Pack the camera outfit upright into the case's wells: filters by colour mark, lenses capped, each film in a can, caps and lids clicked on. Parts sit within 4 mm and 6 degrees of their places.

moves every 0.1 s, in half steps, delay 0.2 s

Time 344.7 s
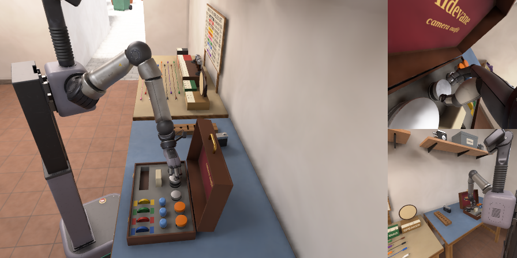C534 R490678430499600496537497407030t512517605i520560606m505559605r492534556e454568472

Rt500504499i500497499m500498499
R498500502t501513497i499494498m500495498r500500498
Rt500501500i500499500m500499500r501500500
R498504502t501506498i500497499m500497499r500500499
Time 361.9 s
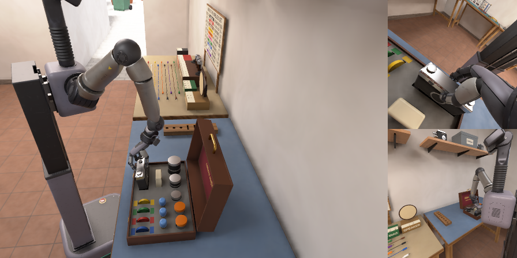C534 R454677438517595473402514488030t514517604i520560605m506560605r492536547e448562455

R510518497500500512500
R504512499499500506500
hold
R498498502
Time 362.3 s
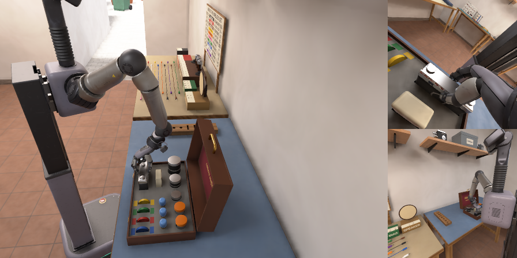C534 R456681438506597475401502488030t513517604i520560605m506560605r492536547e453569451

hold
hold
R498498502t501513497i499494499m499494498
R500496502t499500500i500499500m500499500
Rt500499500i500501500m500501500
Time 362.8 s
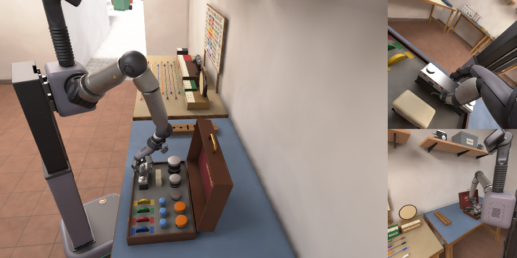C534 R456682438505597474401502488030t513517604i520560605m506560605r492536547e453570451

Rt500498500i500503500m500503500
Rt500497500i500504500m500504500
Rt500495500i500505500m500505500r500499502
Rt500497500i500503500m500503500r500499504
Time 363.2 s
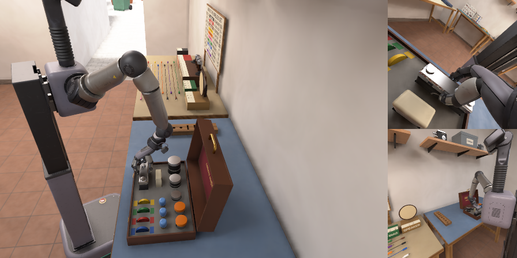C534 R456682438505597474401502488035t513515605i520562605m506562605r492536547e453570451

Rt500499500r500498505
Rr500499505
R498498502t500501500r500499504
Rr500500503
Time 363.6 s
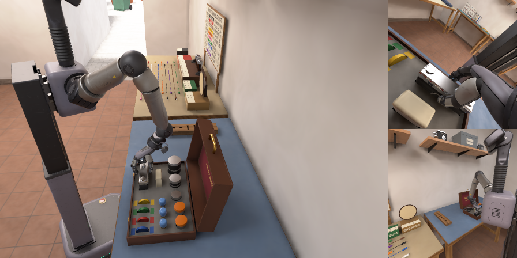C534 R456682438505597474401502488043t513511605i520566605m506566605r492534551e453570451

R498496502
R498484502
R498470502
R498452502
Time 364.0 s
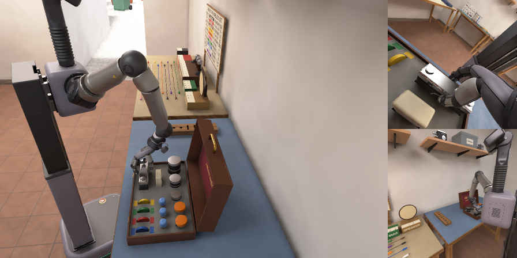C534 R456681438505597474401502488042t513512605i520566605m506566605r492534555e453570451

R500436500t500496500i500504500m499504500
R502416498500500502500t500488500i500513500m499513500
R504402499497500504500t500487500i500513500m500513500
R500398500500500502500
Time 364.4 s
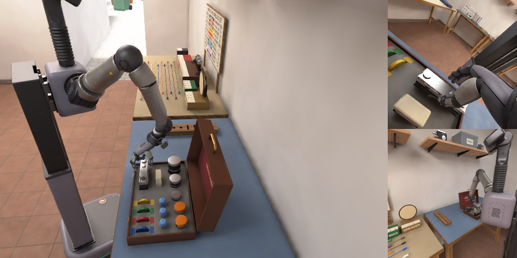C534 R456675438505597475401502488043t513511605i520567605m506567605r492534555e449564451

R496408503
R494438503500500498500
hold
hold
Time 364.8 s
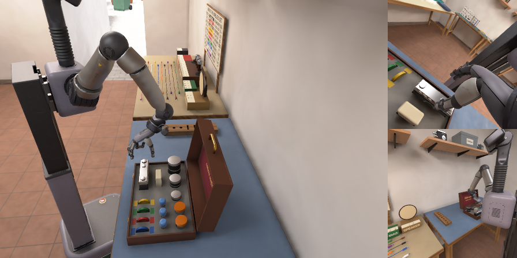C534 R456658438505597475401501488069t513499605i520580605m506580605r492534555e438554450

hold
hold
hold
hold
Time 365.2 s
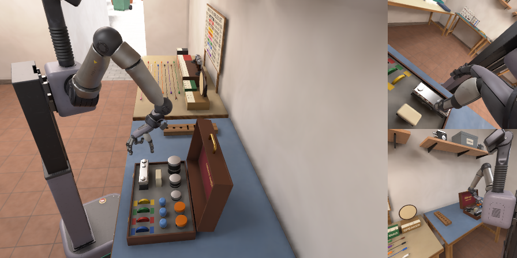C534 R456654437505597474401502488069t513498605i520580605m506580605r492534555e435552450

hold
hold
hold
hold
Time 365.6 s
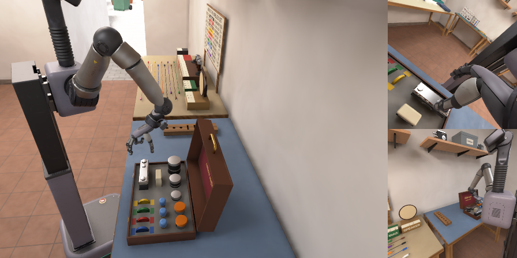C534 R456654438505597474401502488069t513498605i520580605m506580605r492534555e435552450

hold
hold
hold
hold
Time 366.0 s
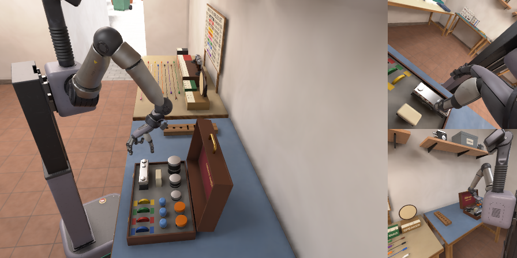C534 R456654438505597474401502488069t513498605i520580605m506580605r492534555e435552450

done
